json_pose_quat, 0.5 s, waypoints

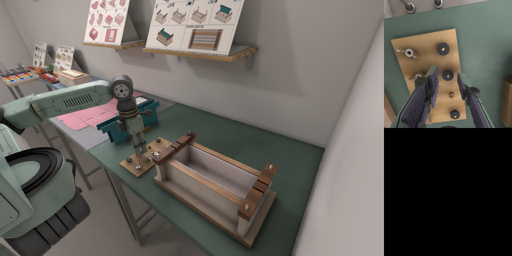R 538 178 44, 0 1 -100, 16 99 1, 33. Base. Camera 252 -349 478, 64 55 -54, 62 -78 -5
{"arm": {"position": [0.538, 0.178, 0.044], "rotation": [0.001, -0.082, -0.997, -0.004], "gripper": 0.033}, "base": [0.000, 0.000, 0.000]}

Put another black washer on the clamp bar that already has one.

{"arm": {"position": [0.537, 0.178, 0.033]}}
